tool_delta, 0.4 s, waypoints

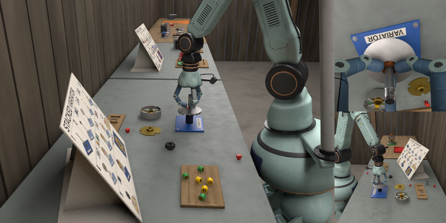R 87 438 1149, 1 100 -2, -71 -1 -70, 19, tips 0 -19 132, 14 8 131, -14 9 132. Base. Camera 512, 0 37 93, 100 0 0

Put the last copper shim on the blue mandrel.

R500499500500500500503t500498500i502501500m498501500
